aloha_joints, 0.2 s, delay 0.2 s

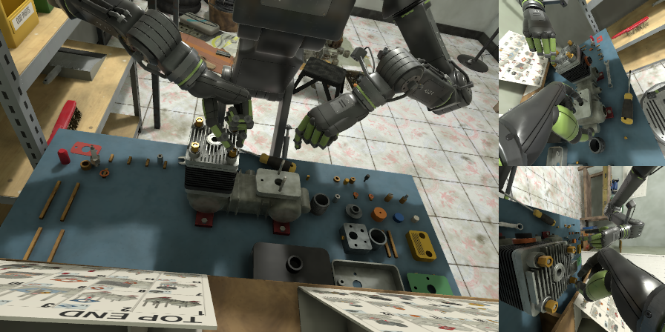R joints 62 57 -67 112 106 -50 -94, 458 -112 234, 56 33 -76, -51 86 0, 0, tips 14 37 122, 17 59 124, 6 44 72, -10 41 63, -21 40 56. L joints 40 40 -46 124 67 -77 -8, 371 73 182, -1 0 -100, -31 95 0, 39, tips 15 -10 124, 15 -84 125, 7 -43 74, -10 -40 66, -21 -39 60. Torso joints 453. Base. Camera 891 -155 662, -66 13 -74, -1 98 18
[0.707, 0.700, -0.810, 2.163, 1.173, -1.346, -0.136, 0.41, 0.015, -0.010, 0.124, 0.015, -0.084, 0.125, 0.007, -0.043, 0.074, -0.010, -0.040, 0.066, -0.021, -0.039, 0.060, 1.087, 0.996, -1.163, 1.949, 1.853, -0.868, -1.639, 0.00, 0.014, 0.037, 0.122, 0.017, 0.059, 0.124, 0.006, 0.044, 0.072, -0.010, 0.041, 0.063, -0.021, 0.040, 0.056, 0.453, 0.000, 0.000, 0.000]

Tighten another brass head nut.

[0.706, 0.701, -0.810, 2.165, 1.172, -1.346, -0.135, 0.41, 0.015, -0.009, 0.125, 0.015, -0.084, 0.125, 0.007, -0.043, 0.074, -0.010, -0.040, 0.065, -0.021, -0.039, 0.060, 1.094, 0.982, -1.160, 1.929, 1.855, -0.878, -1.643, 0.11, 0.015, 0.029, 0.124, 0.015, 0.065, 0.125, 0.006, 0.043, 0.075, -0.010, 0.041, 0.065, -0.022, 0.039, 0.059, 0.453, 0.000, 0.000, -0.001]
